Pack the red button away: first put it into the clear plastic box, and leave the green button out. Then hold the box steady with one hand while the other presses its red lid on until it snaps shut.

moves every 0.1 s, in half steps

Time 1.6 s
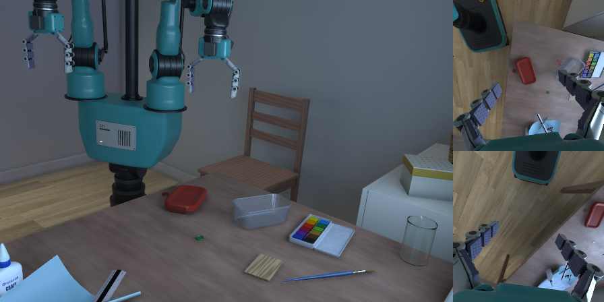C518 R377548557500600500596500471116e365464662 L496558553500600500596500471116e453463645

R497498503 L499496501
R499502504 L497502503
R500516503e500518497 L497516503e501518496
R500534503e501536496 L497534503e500536497
R499550501e501552496 L500548503e500552497
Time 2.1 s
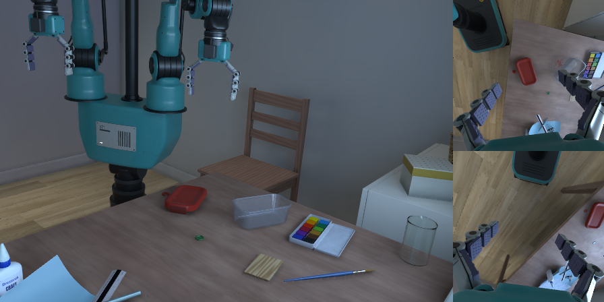C518 R377551557500600500596500471116e366466661 L496560553500600500596500471116e453464645

R499552501e500556497 L500552503e501556499
R497546503e500554500 L500544503e500554500
R497528503e500538500 L497528503e500538500
hold
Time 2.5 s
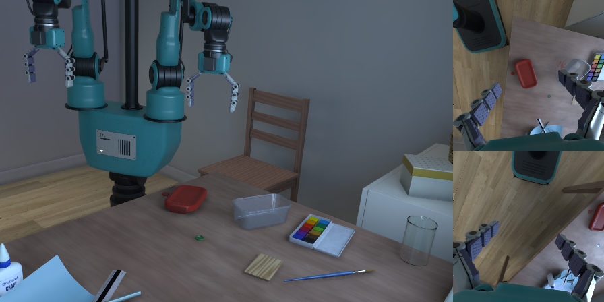C518 R377559557500600500596500471116e365474661 L496568553500600500596500471116e453473645

hold
hold
hold
L486516498500482500460
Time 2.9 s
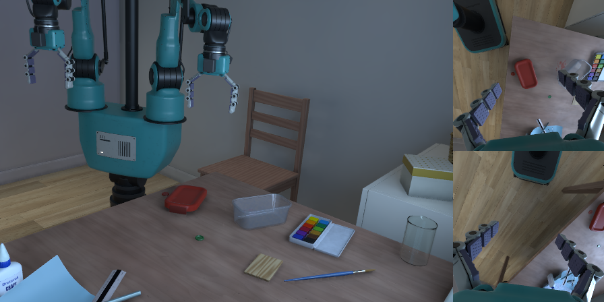C518 R377560557500600500596500471116e365475661 L496569553500600500596500472116e453474645

L471538493500464500460
L453564487500438500460
L440582483500420500460
L431592481500408500465
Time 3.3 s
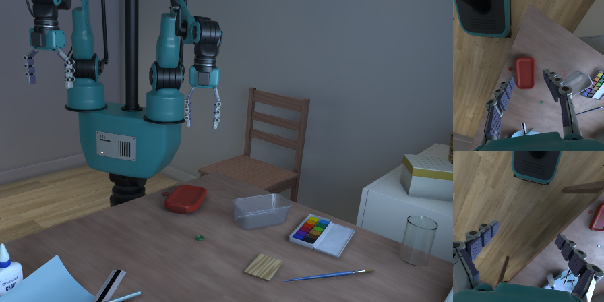C518 R377560557500600500596500471116e365475661 L489580551500600500600500505062e454474642

L428596481500402500500
L428598481500400500500
L428598481500398500500
L428598481499398501500
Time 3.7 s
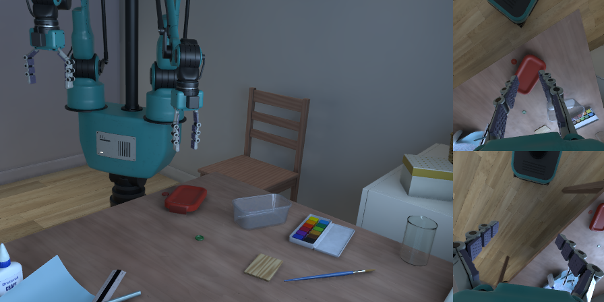C518 R377560557500600500596500471116e365475662 L477596547500600501582499558046e455476632

L430598480499400501500
L435598482499406501500
L444594485500416500500
L463578491500434500500
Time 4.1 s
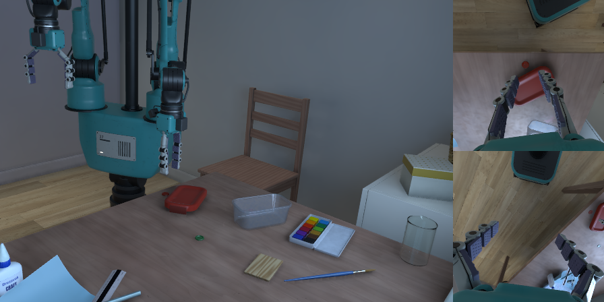C518 R377560557500600500596500471116e365475662 L467613544500600500543500590046e455481618

L479560497500454500500
L492534500499474501500
hold
hold
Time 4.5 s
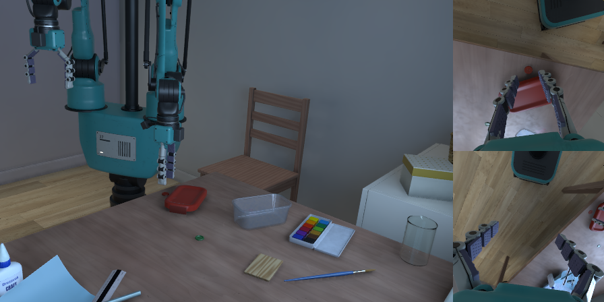C518 R377560557500600500596500471116e365475662 L466619544500600500528500596046e455485611

L499498501
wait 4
L499494504
L499492504
hold
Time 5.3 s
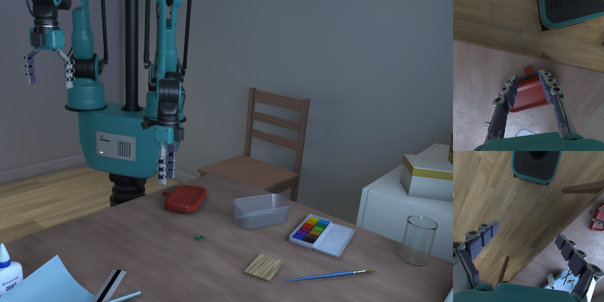C518 R377560557500600500596500471116e365475662 L465619544500600500528500596046e455485611

hold
hold
L497524500
L496552502
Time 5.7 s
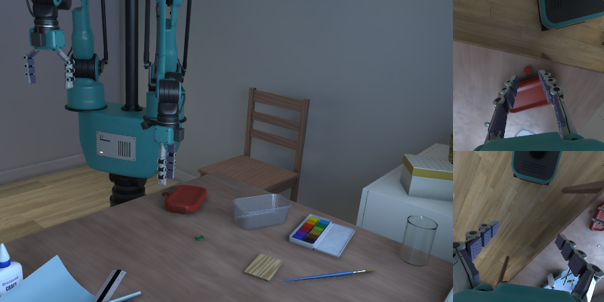C518 R377560557500600500596500471116e365475662 L465621544500600500528500596046e455485611

L496566502
L499560501
L499536501
L499516501
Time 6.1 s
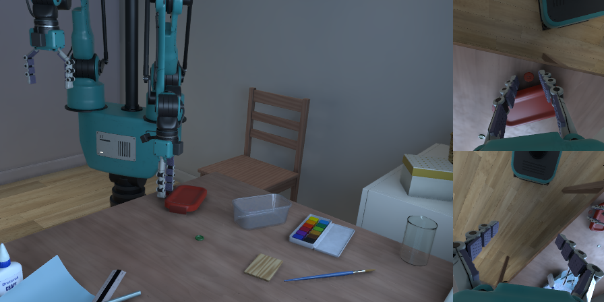C518 R377560557500600500596500471116e365475662 L465630544500600500528500596046e457491602

hold
hold
hold
L500498503500500500473
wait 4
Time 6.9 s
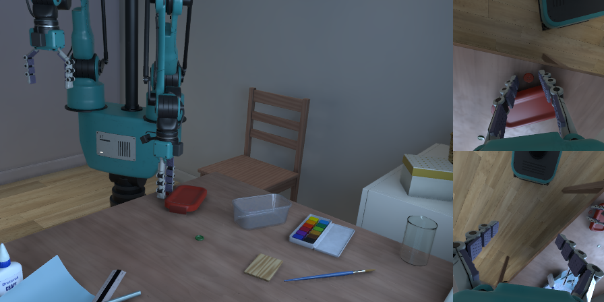C518 R376560557500600500596500471116e365475662 L465630544500600500528500596046e457491602

L499496501
hold
hold
L499498501
hold
L499498501500500500496
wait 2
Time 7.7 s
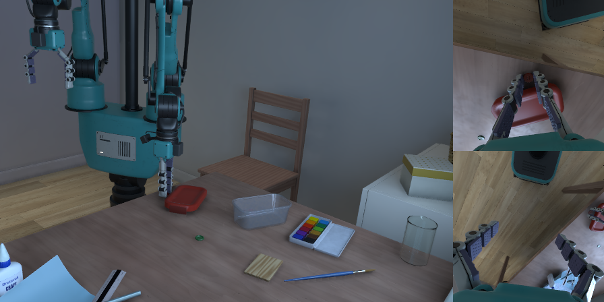C518 R377560557500600500596500471116e365475662 L465630544500600500528500596022e457491602

L499470501500502500500
L500440500500504500500
L510400498500510500500
L524378492500514500500
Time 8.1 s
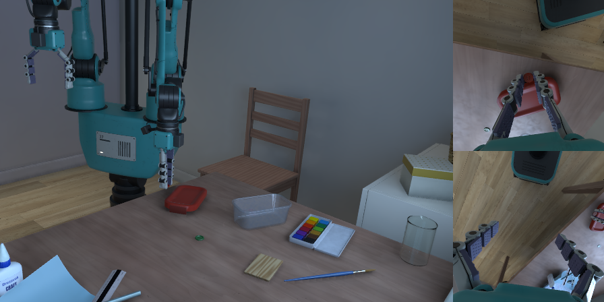C518 R376560557500600500596500471116e365475662 L466621543500600501531500595022e456487607

L559390473500520500500
L594418455499524499500
L624454439499528499500
L638478433499530499500
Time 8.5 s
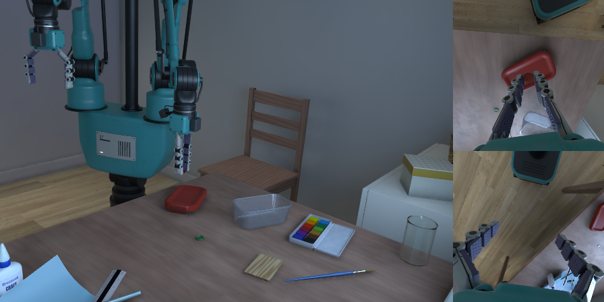C518 R377560557500600500596500471116e365475661 L480608536499600501544500590022e459483615

L643492430499530499500
L645496431499530499500
L645496431499530499500
L645496431499530499500
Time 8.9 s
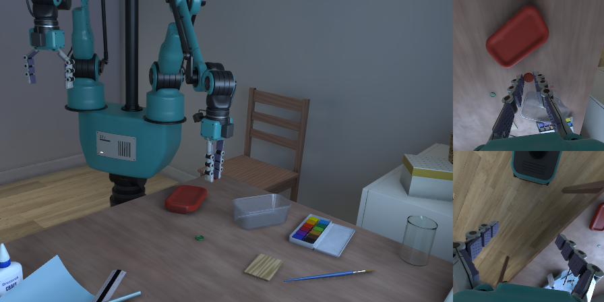C518 R377560557500600500596500471116e365475662 L504608524499600501558500581022e468490606

L646498430499530499500
L643498430499528499500
L634498435499526499500
L617500444497524497500
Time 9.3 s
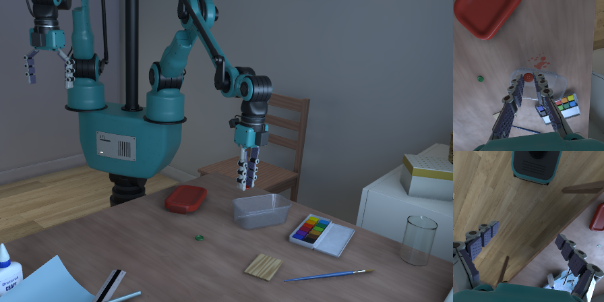C518 R377560557500600500596500471116e365475662 L526608513499600501570500571022e479501598

L586510461497522497500
L553520477497520497500
L525518490
hold
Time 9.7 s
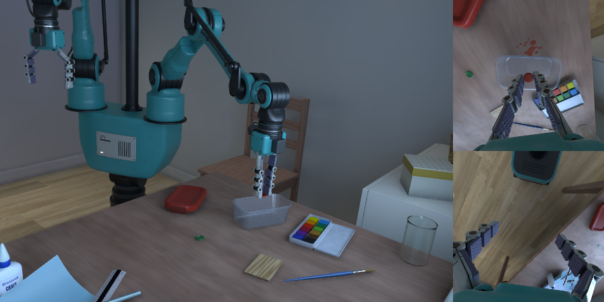C518 R377560557500600500596500471116e365475662 L535611509500600500577500564022e485509594

L503502500
hold
hold
hold
L497520503500502500500
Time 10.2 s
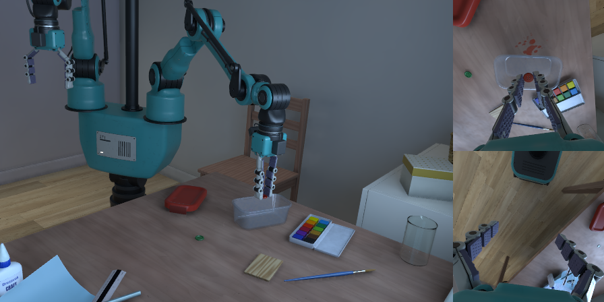C518 R377560557500600500596500471116e365475662 L536612509500600500577500564022e485509593

L496544502
L497570500
L497580500
L499572501
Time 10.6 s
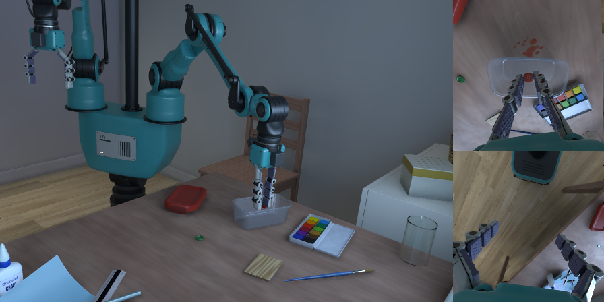C518 R377560557500600500596500471116e365475662 L535621509500600500578500563022e487514591

L497556503
L499532504
hold
hold
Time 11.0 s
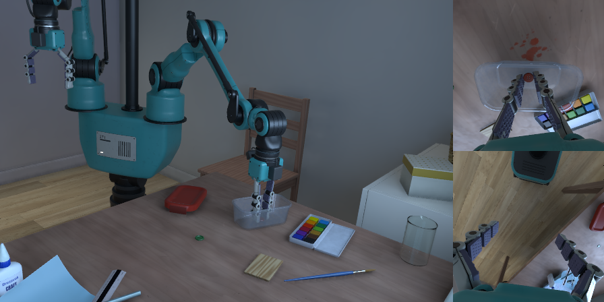C518 R377560557500600500596500471116e365475662 L535629509500600500578500563022e488518589

L499496501
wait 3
L499496501500500500510
hold
hold
